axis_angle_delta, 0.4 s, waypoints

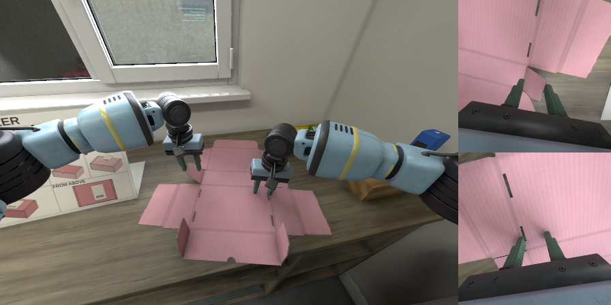R 558 -100 17, 1 8 -100, 2 100 8, 40. L 608 147 70, 1 -7 -100, 1 100 -7, 41. Base. Camera 232 4 443, 78 3 -63, 3 -100 0

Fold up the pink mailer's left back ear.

right position: 0.1 -0.1 -1.2; rotation: 0.94 -0.01 0.35 0.4; gripper: 4.0
left position: 0.0 -4.4 1.1; rotation: -0.57 0.36 -0.74 1.4; gripper: 4.1
base: 0.0 0.0 0.0
